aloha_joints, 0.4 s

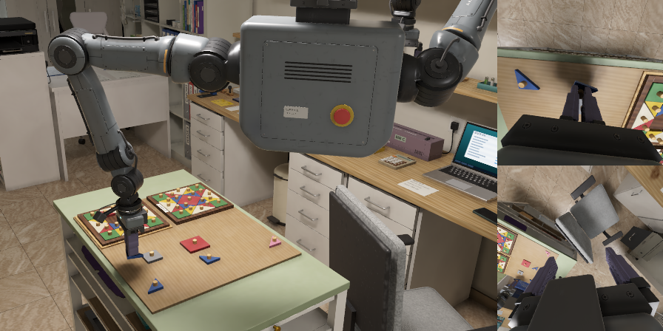R joints 140 29 -129 98 -75 40 149, 496 -219 531, 0 0 -100, 0 -100 0, 94. L joints 12 98 -97 119 -6 -21 41, 59 488 69, 0 1 -100, 77 64 1, 11. Torso joints 708. Base. Camera -1138 -34 866, 91 15 -39, 17 -99 2
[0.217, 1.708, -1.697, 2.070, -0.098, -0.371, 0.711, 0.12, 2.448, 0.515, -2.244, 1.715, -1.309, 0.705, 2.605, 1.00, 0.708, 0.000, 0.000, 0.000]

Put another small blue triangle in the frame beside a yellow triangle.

[0.279, 1.703, -1.558, 1.949, -0.298, -0.238, 0.474, 0.00, 2.448, 0.515, -2.244, 1.716, -1.309, 0.705, 2.606, 1.00, 0.709, 0.000, 0.000, 0.000]
